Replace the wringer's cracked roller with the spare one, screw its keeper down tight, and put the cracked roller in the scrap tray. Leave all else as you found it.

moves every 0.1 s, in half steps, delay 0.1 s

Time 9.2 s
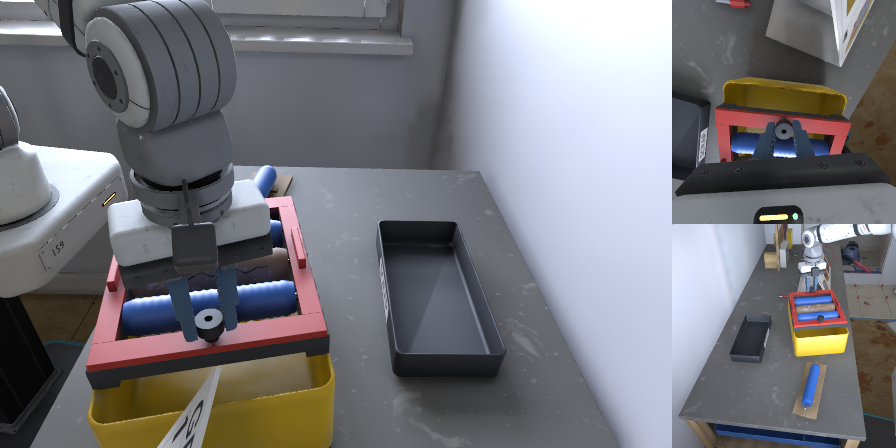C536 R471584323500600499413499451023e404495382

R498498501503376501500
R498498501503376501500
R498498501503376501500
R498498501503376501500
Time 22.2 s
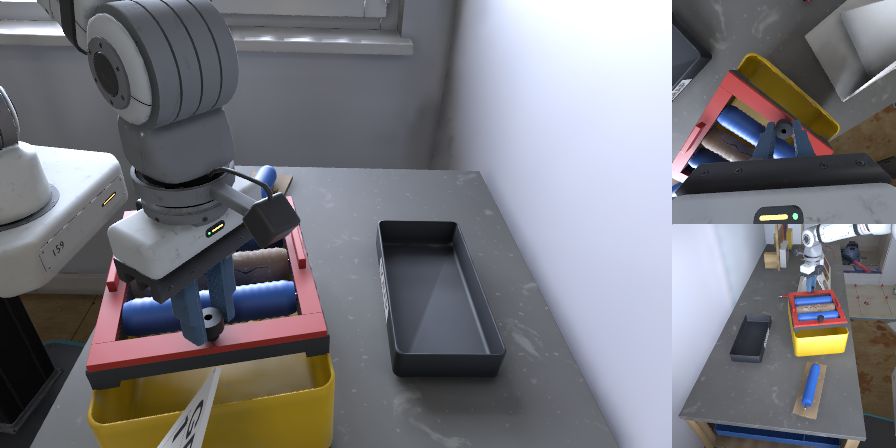C536 R471583323499600499454499411024e404495382

R500498500503380498500
R500498500503382498500
R500498500504382500500
R500498500504382500500
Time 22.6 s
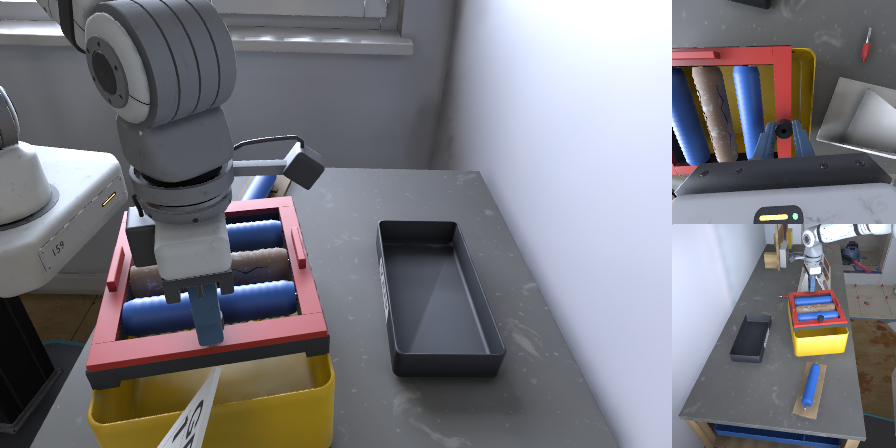C536 R471583323500600499537499407024e404495382

R498498501504382500500
R498498501503382501500
R498498501503382501500
R500498500503382501500
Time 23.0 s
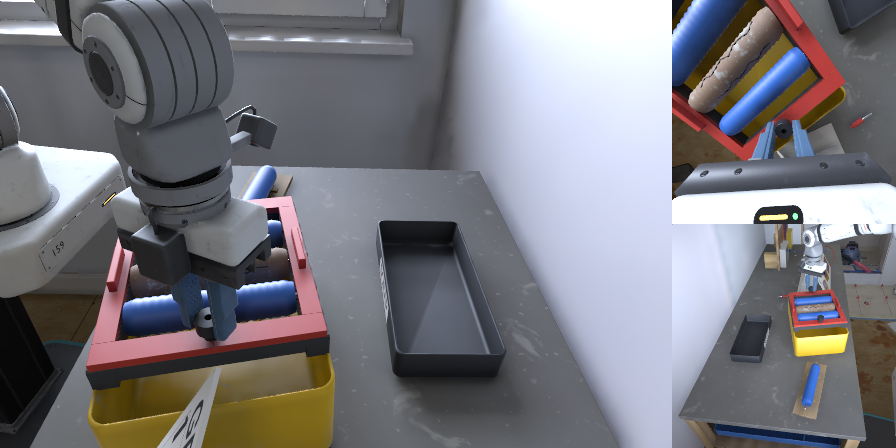C536 R471583323501600499594499467024e404495382

R500498500503382501500
R500498500503382501500
R500498500501406502500
R500500500501452502500
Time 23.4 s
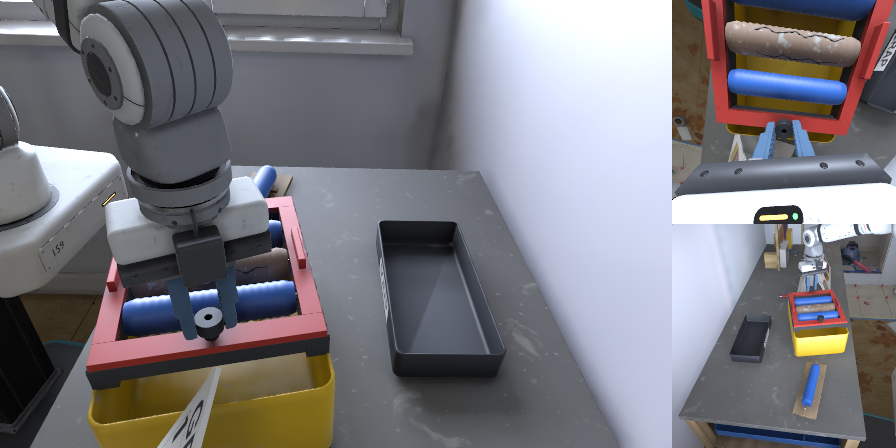C536 R471583323501600500588500548024e404495382

hold
hold
R500500500501500502510
hold
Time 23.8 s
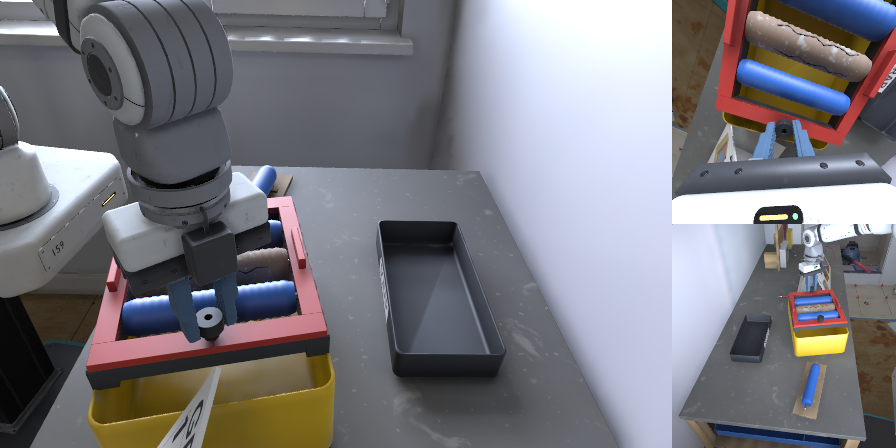C536 R471583323501600500581500558024e404495382

hold
hold
R498498501500508500500
R500498500500548500500
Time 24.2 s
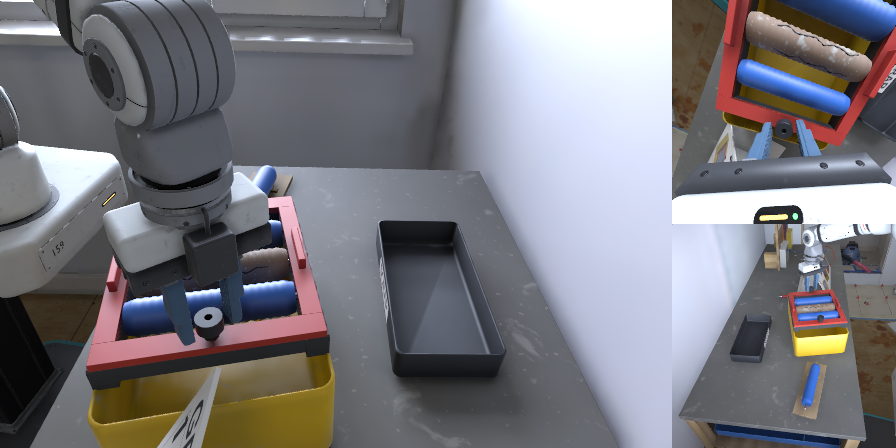C536 R471583323500600500582500558034e404496382

R500500500500590500500
R500500500500612500500
R497500499499618503500
R497498499499620503500
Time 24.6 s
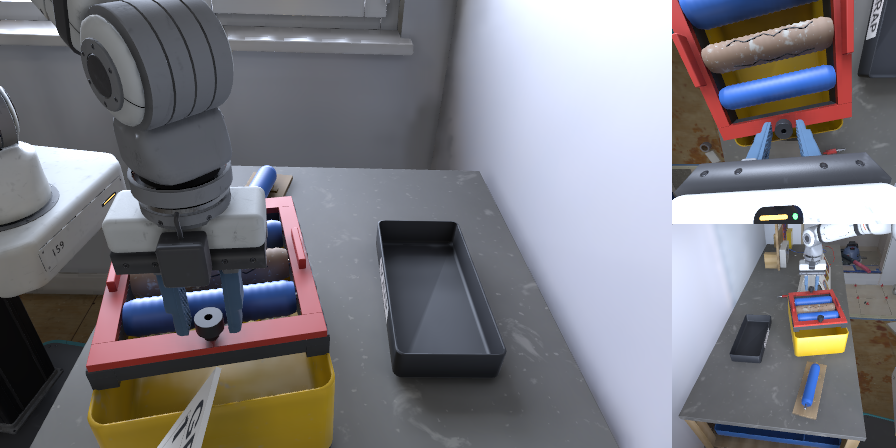C536 R471583323501600500600499498034e404495382

R500500500500618500500
R501500502500618500500
R500500500501618502500
R500500500499618503500
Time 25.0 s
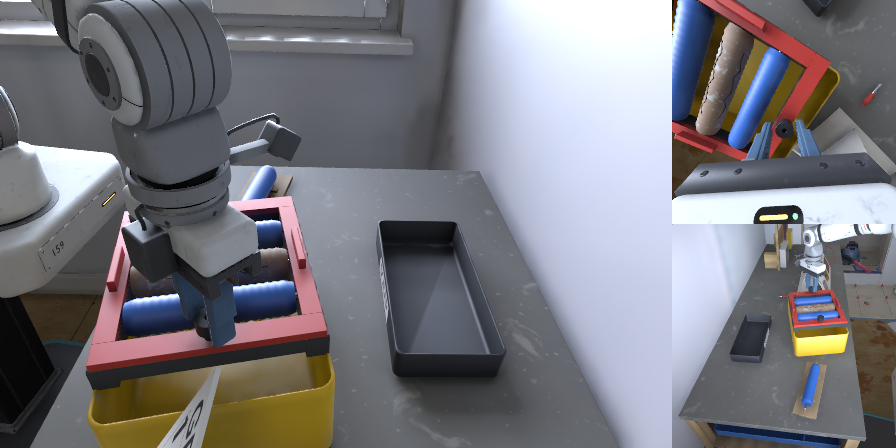C536 R471583323500600500563500423034e404495382

R500500500499618503500
R500498500500618500500
R500500500500618500500
R500500500500618500500
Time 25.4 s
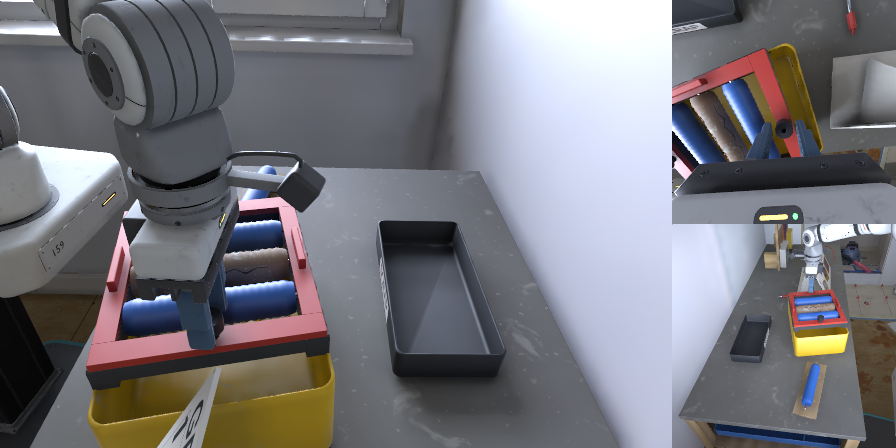C536 R471583323500600500483500401034e404495382

R500500500499618503500
R500498500501620502500
R500500500500620500500
R500500500500618500500
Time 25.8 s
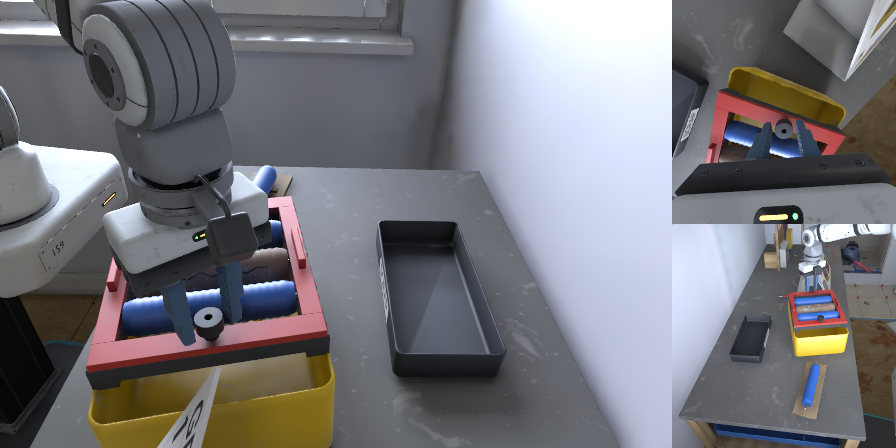C536 R471583323500600501414500448034e404496382

R498500501498618501500
R500500500499618503500
R500498500500618500500
R500498500500618500500
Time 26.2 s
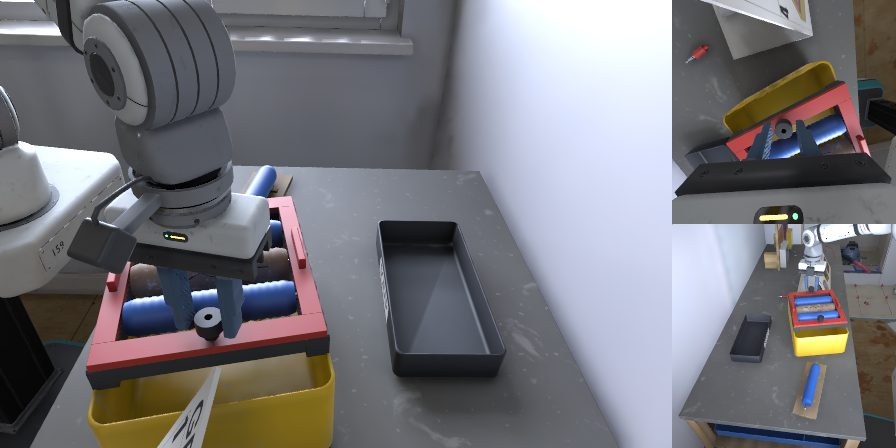C536 R471583323500600500405500531034e404495382

R498500501500618500500
R500500500500618500500
R500500500500610500466
R500498500501572502500
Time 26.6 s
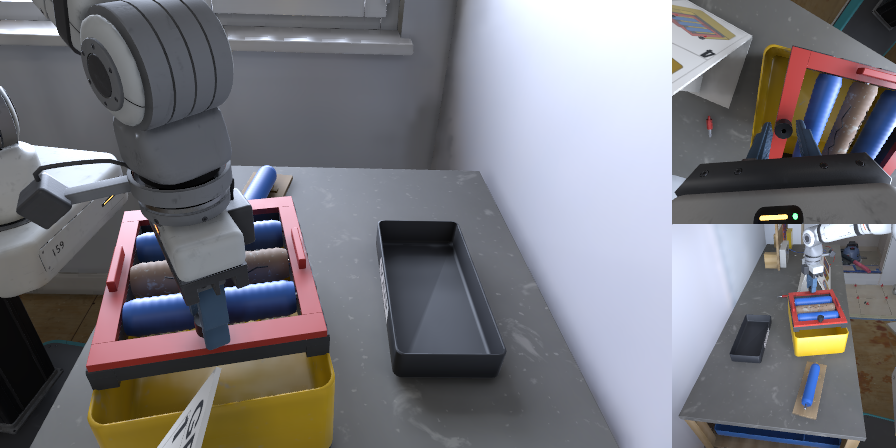C536 R471583323500600500460500592034e404495382

hold
hold
hold
hold
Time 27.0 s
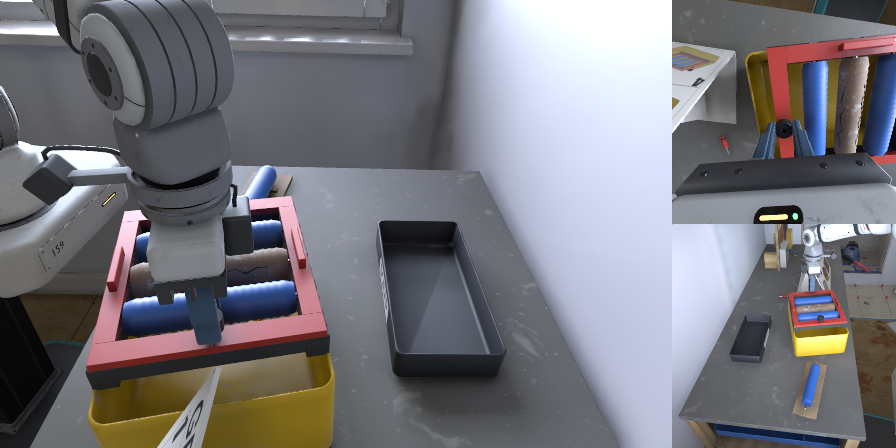C536 R471583323500600501481499598022e404496382

R500500500500492500500
R500500500499452498500
R500500500499410498500
R500500500499386498500
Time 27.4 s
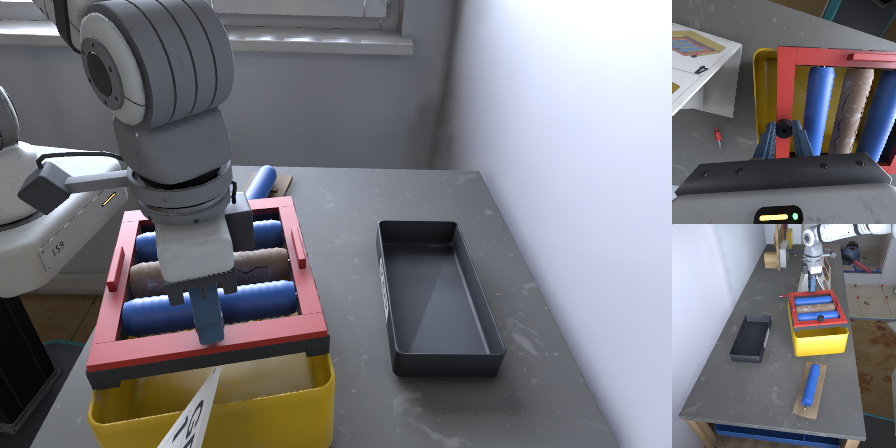C536 R471583323500600501459499591022e404495382

R500500500499382498500
R500500500501382497500
R500500500501382497500
R500500500501382497500
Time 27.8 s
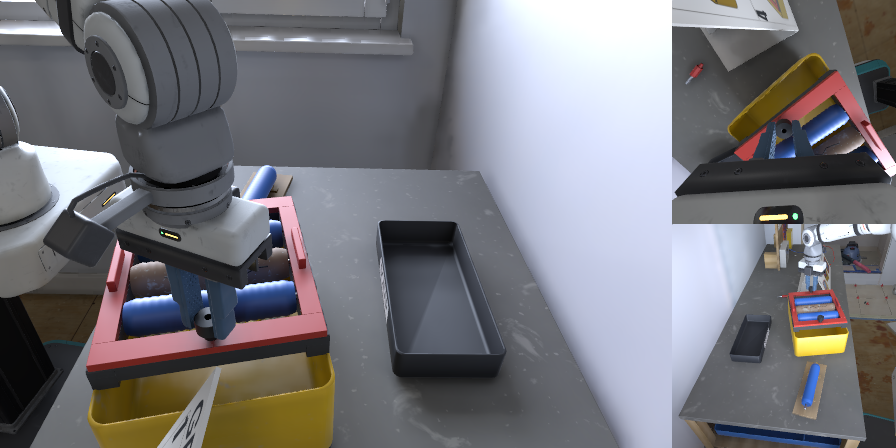C536 R471583323499600500405499530022e404496382

R500500500501382497500
R500500500502382496500
R498500501503382498500
R498500501503382498500
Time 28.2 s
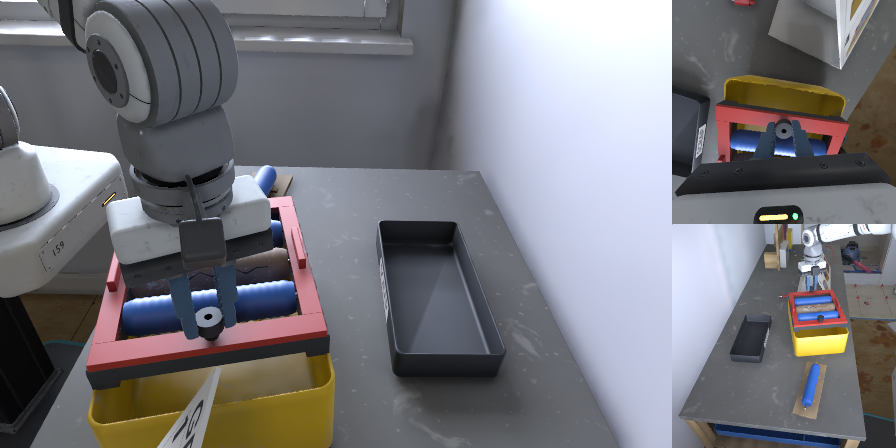C536 R471583323499600500415499447022e404495382

R498500501503382498500
R498500501503382498500
R498500501503380498500
R498500501503380498500
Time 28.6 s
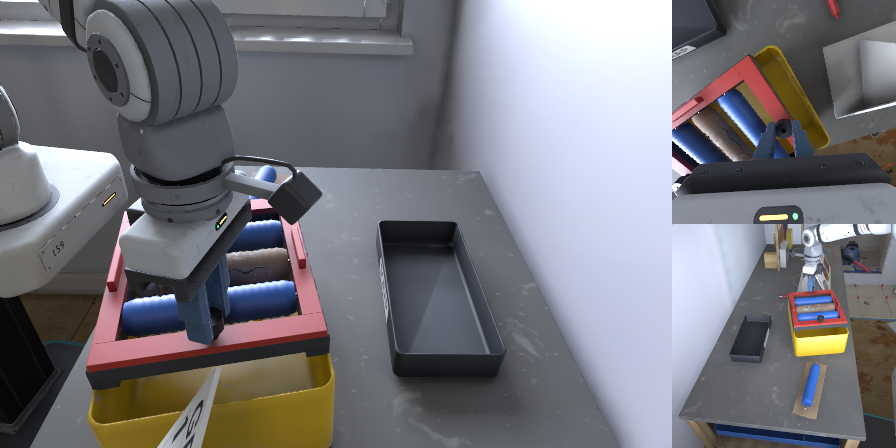C536 R471583323500600499484499401022e404495382

R498500501503382498500
R498500501504382500500
R498500501504382500500
R498500501504382500500
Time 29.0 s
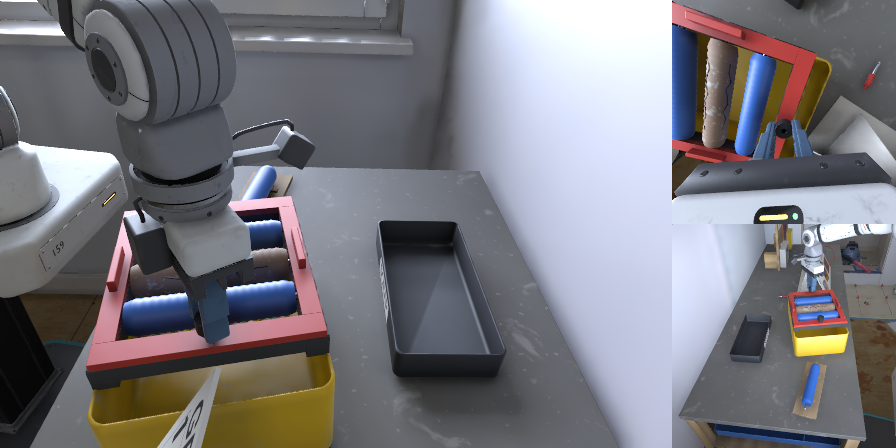C536 R471583323500600499564499423022e404495382

R498500501504382500500
R499500498503382501500
R499500498503382501500
R499500498503380501500
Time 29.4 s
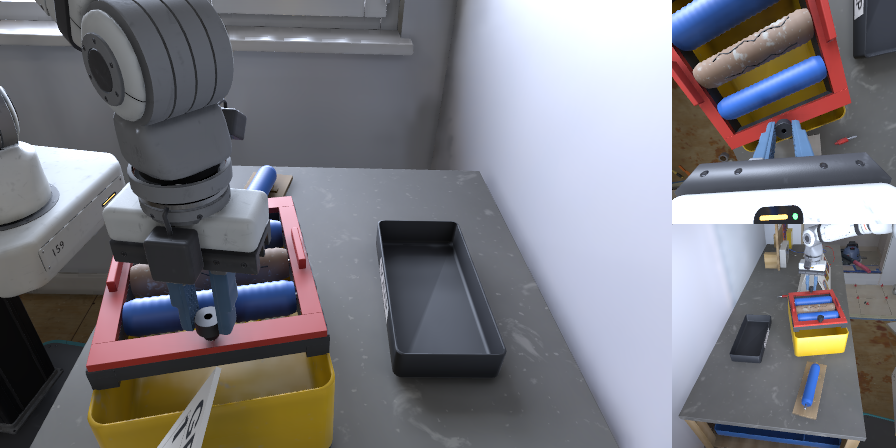C536 R471583323501600499600499498022e404495382

R500500500503388501500
R500500500501430502500
R500500500501472502500
hold
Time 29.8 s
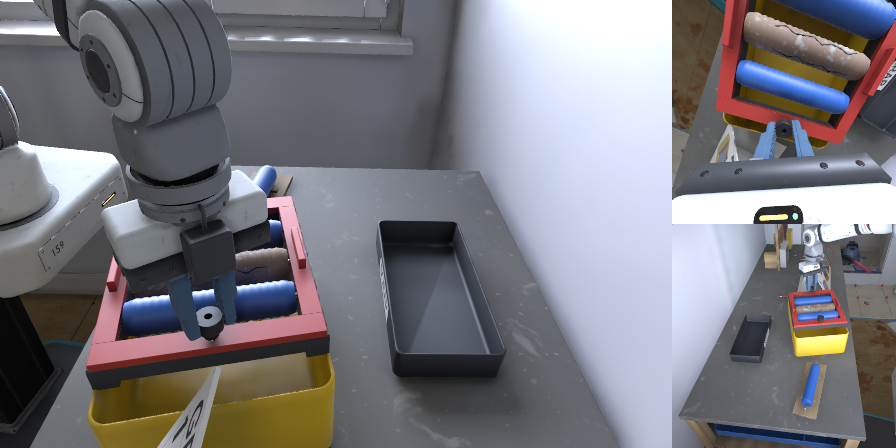C536 R471583323501600500582500558022e404495382

R500500500501500502500
R500500500501502502511
hold
R500500500501500502500
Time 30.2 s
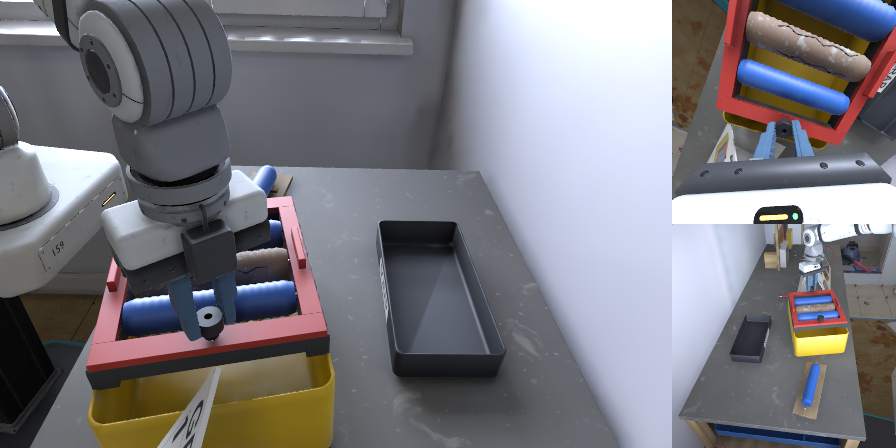C536 R471583323501600500581500558026e404495382

hold
R500500500500508500500
R500500500500548500500
R500500500500590500500
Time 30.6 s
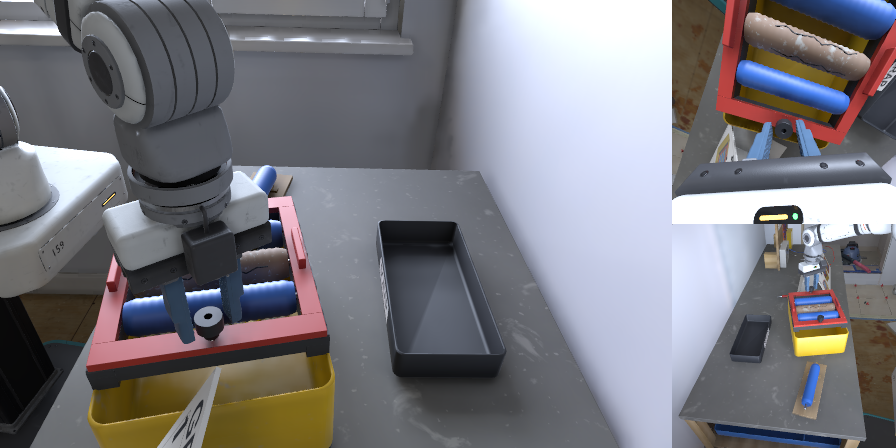C536 R471583323500600500584500554033e404495382

R499500498501614502500
R497500499501618502500
R500500500499618503500
R500498500498618501500
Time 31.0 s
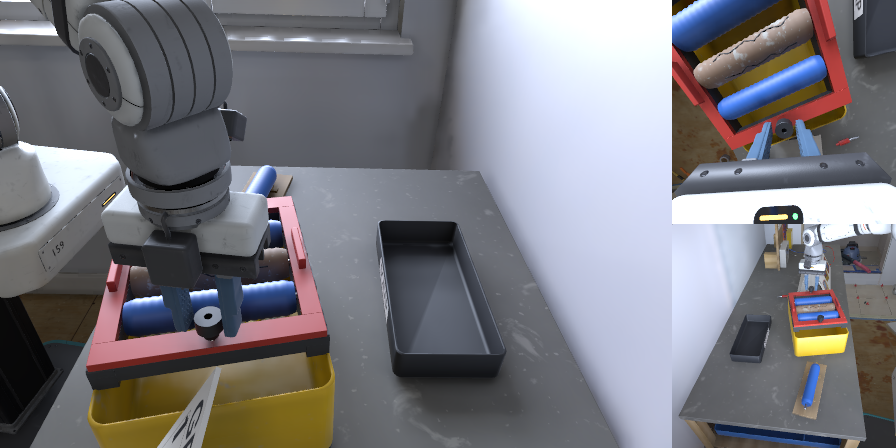C536 R471583323500600501597500476033e404495381

R500500500498618501500
R498500501500618500500
R500500500501618502500
R500498500501618502500
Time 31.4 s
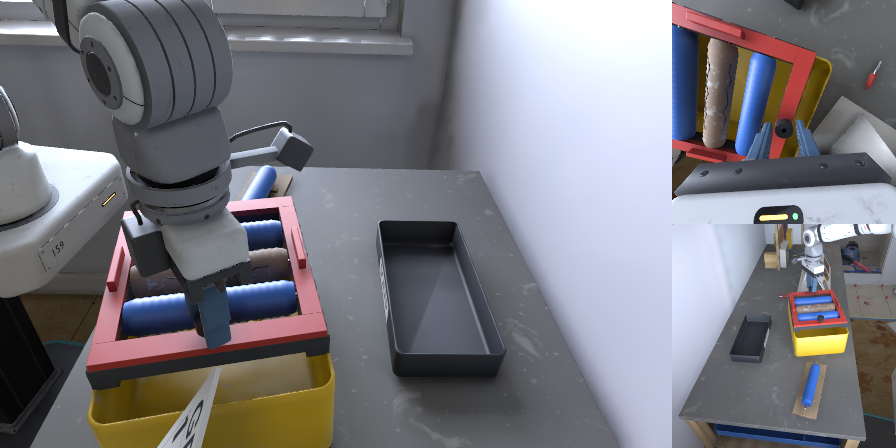C536 R471583323500600500546500411033e404495382

R500500500501618502500
R500500500498618501500
R500500500498620501500
R500500500500620500500
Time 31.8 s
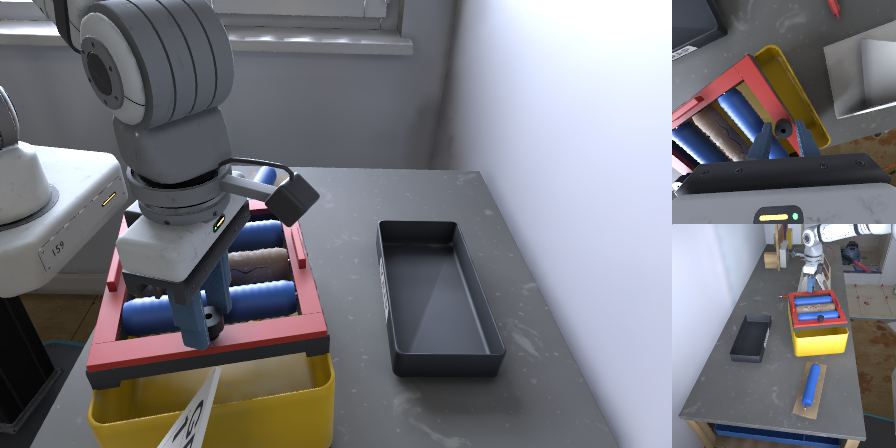C536 R471583323500600500473500404033e404495382

R500498500500618500500
R500498500501618502500
R501500502501618502500
R500500500500618500500
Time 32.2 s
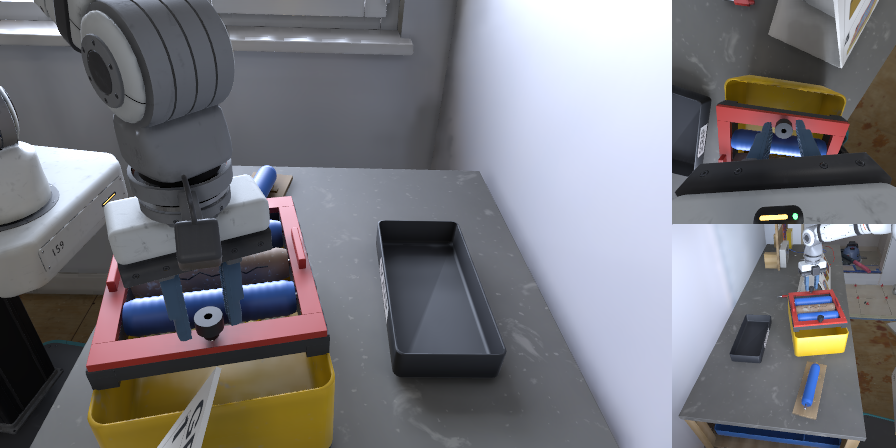C536 R471583323500600500405500468033e404495382

R498500501498618501500
R498500501498618501500
R500500500500618500500
R500500500500618500500
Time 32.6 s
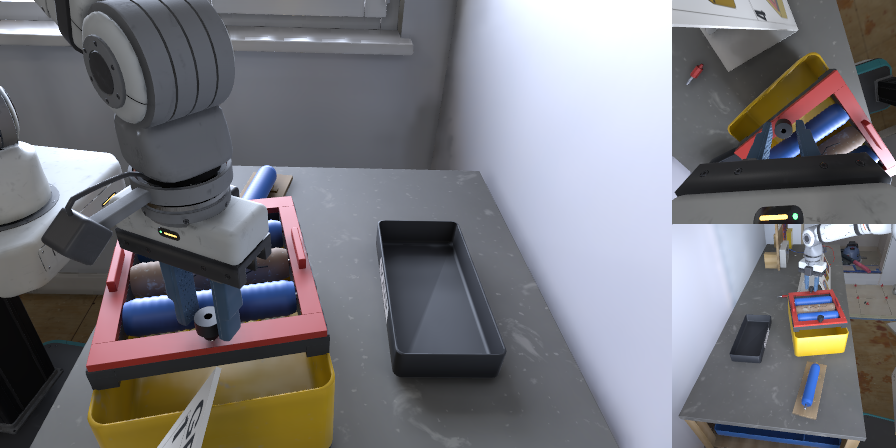C536 R471583323500600500413500550033e404495382

R499498498501618502500
R500500500501610502467
R500500500500572500500
hold
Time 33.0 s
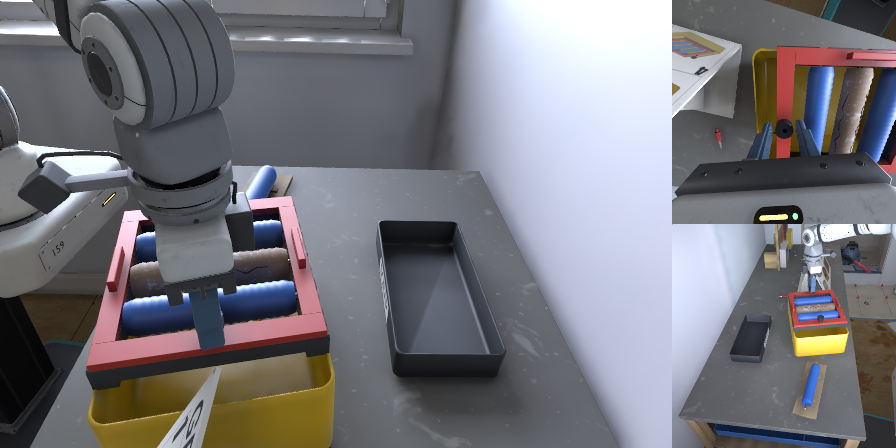C536 R471583323500600501476499597033e404496381

hold
R500500500500500500500
hold
R500498500500492500500
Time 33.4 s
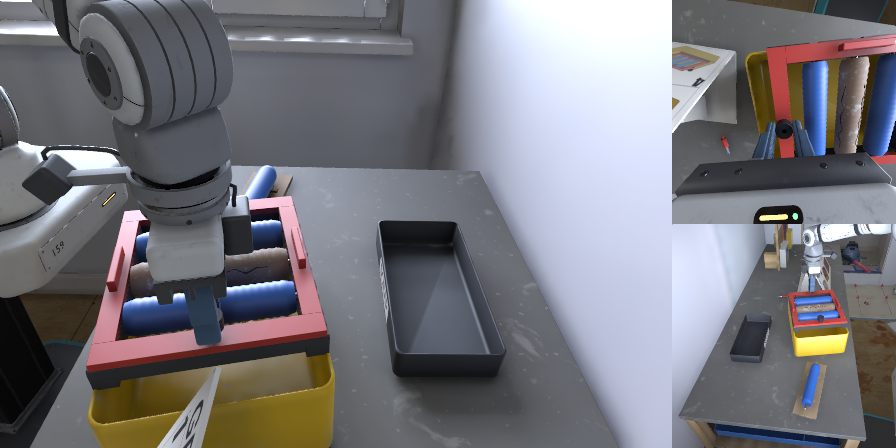C536 R471583323500600501481499598024e404495382

R500498500500452500500
R500498500499408498500
R500498500499386498500
R500498500499382498500
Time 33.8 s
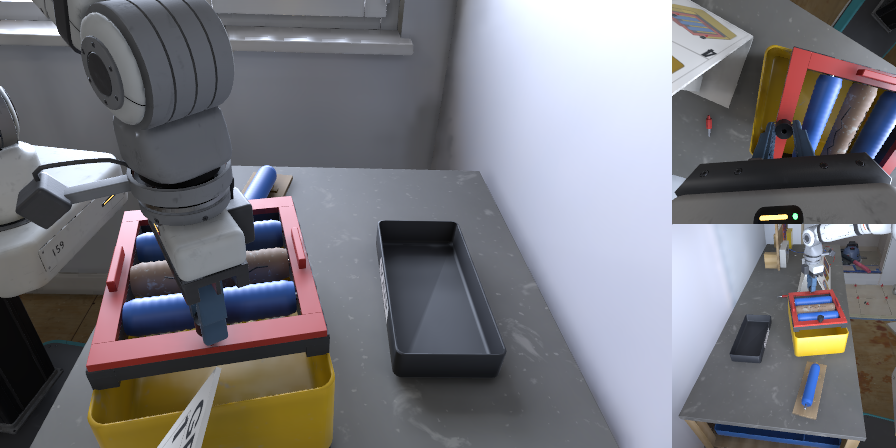C536 R471583323500600500441500581024e404495382

R500498500501382497500
R500498500501382497500
R500498500501382497500
R500498500501382497500
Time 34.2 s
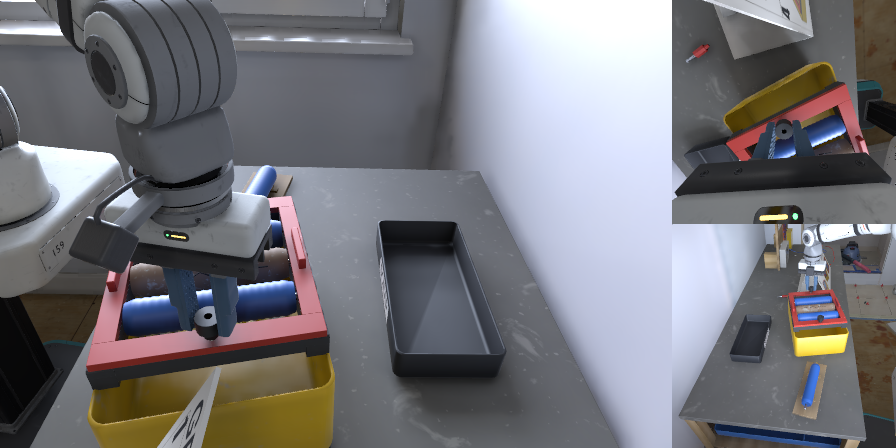C536 R471583323499600500400499509024e404496382

R500498500502382496500
R498498501503382498500
R498498501503382498500
R498496501503382498500
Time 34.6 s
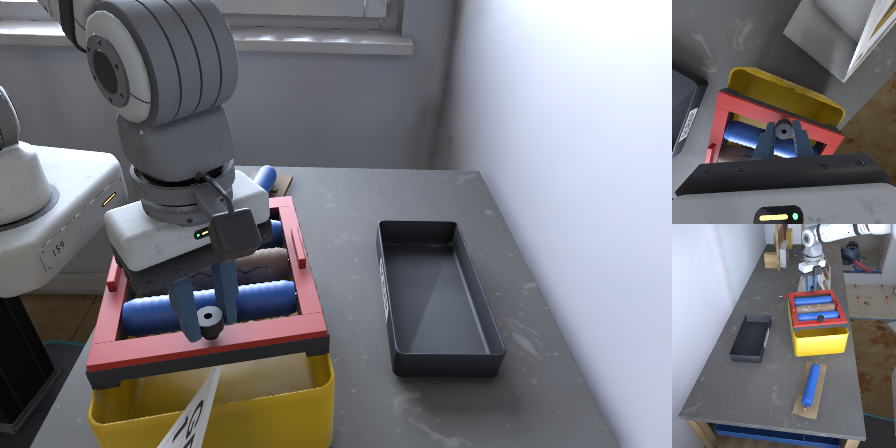C536 R471583323499600499428499431024e404495382

R498496501503382498500
R498496501503382498500
R498496501503380498500
R498496501504380500500
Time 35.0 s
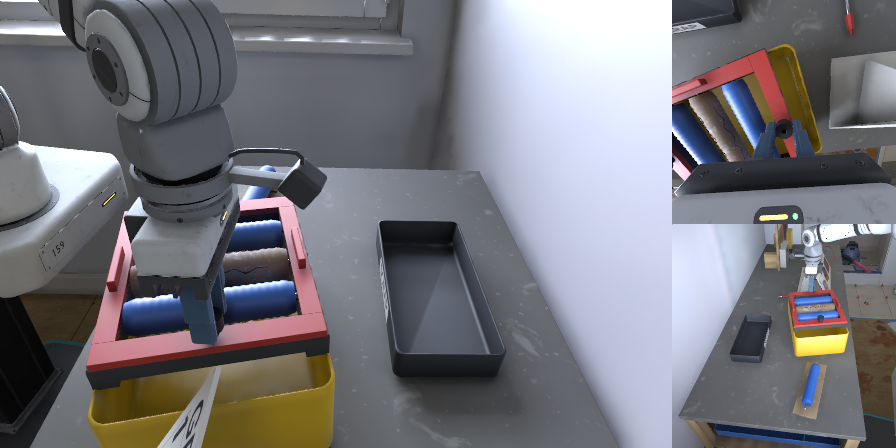C536 R471583323500600499505499400024e404495382

R497496499504382500500
R497496499504382500500
R497496499503382501500
R500496500503382501500
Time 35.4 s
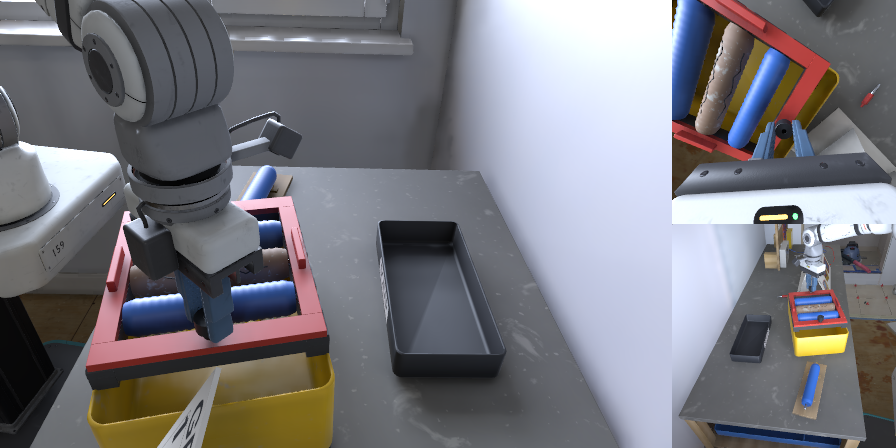C536 R471583323500600499579499439024e404495382

R500496500503382501500
R500500500502382499500
R498500501499382498500
R498500501499390498500
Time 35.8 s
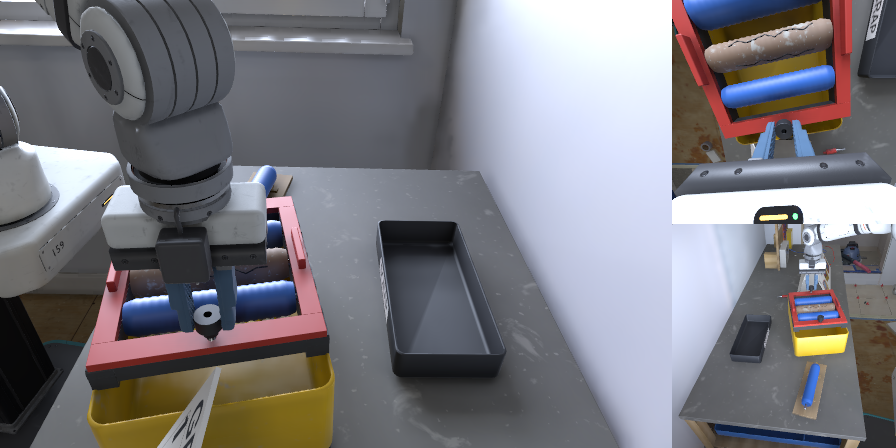C536 R471582323500600501598500519024e404495382

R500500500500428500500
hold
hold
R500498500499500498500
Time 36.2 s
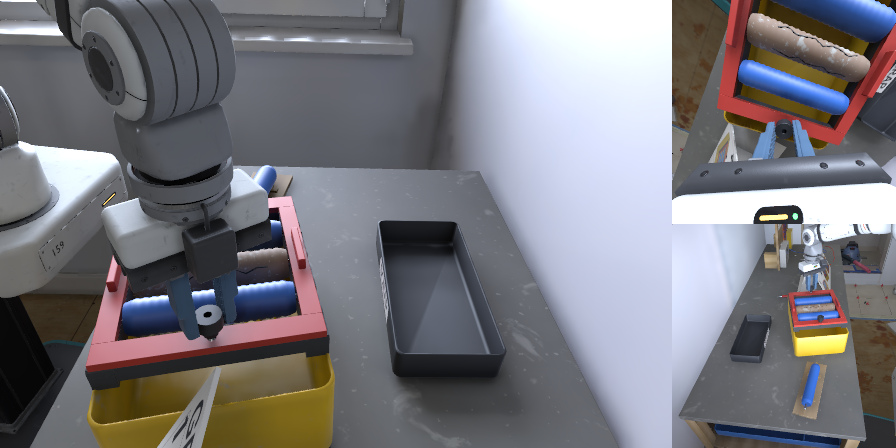C536 R471582323500600500581500558024e404495382

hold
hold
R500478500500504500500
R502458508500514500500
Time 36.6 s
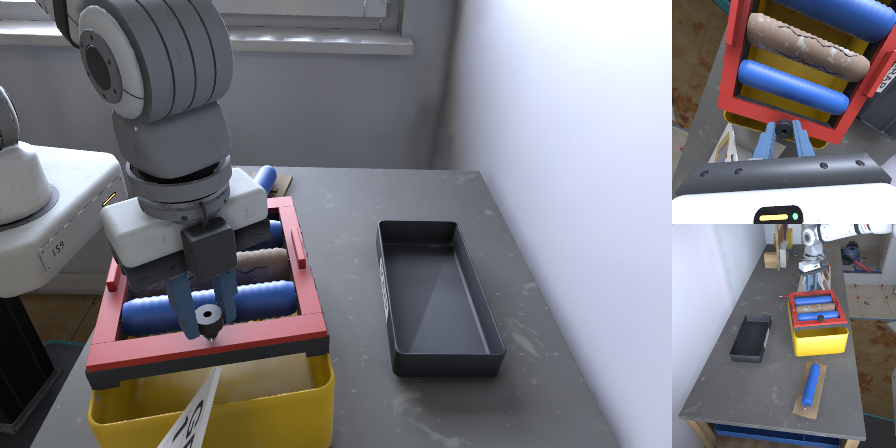C536 R471582323500600500581500558024e404495382

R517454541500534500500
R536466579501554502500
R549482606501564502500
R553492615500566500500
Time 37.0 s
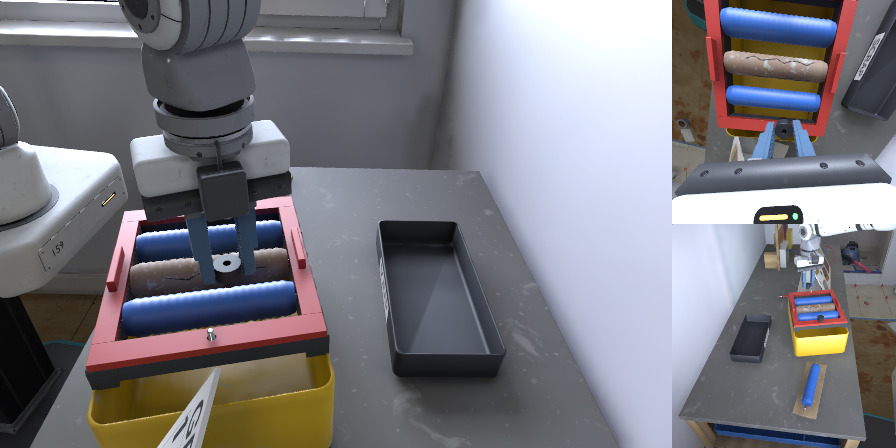C536 R476574334500600500595500533025e403493387

R552498618500566500500
R553500620501566502500
R555500619501566502500
R555500619500568500500
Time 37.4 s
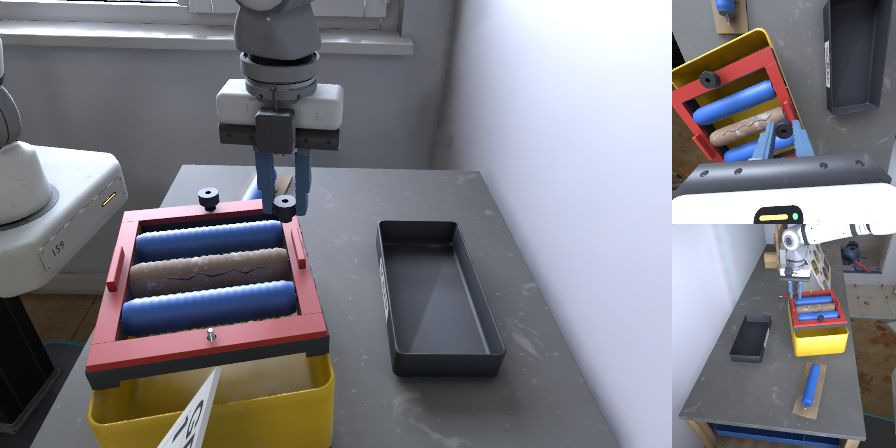C536 R488573359500600500599500485024e406490397

R555500619502568499500
R554504617502568499500
R551522609500574500500
R545548599500580500500
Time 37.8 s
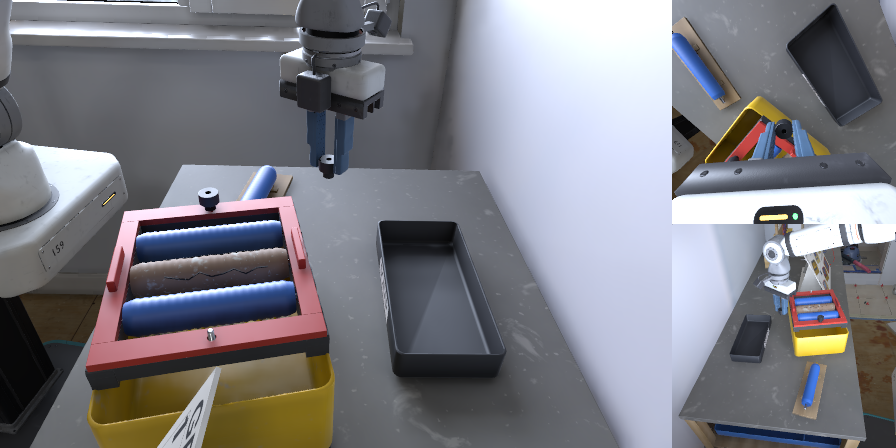C536 R499574384500600500580500440024e411491406

R531584568500580500500
R515614533500576500500
R505630509502564499500
R501628502502548499500
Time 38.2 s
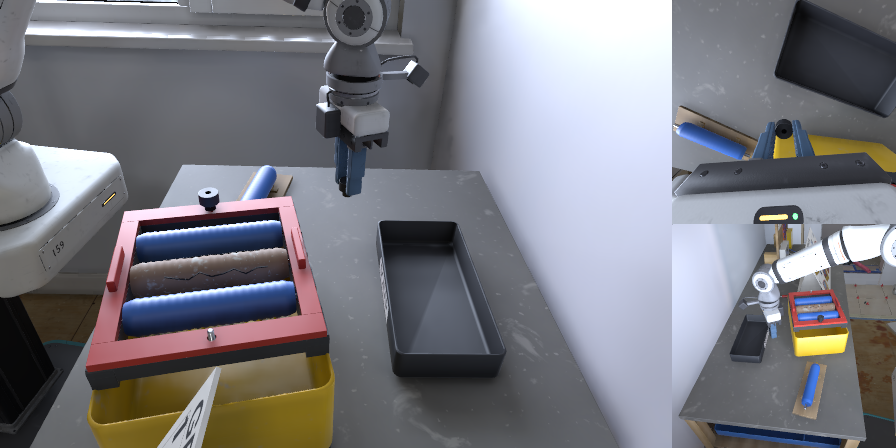C536 R504593396499600500536500407024e419496411

R500614500500526500500
R500596500
R500566500
R500540500499500498516
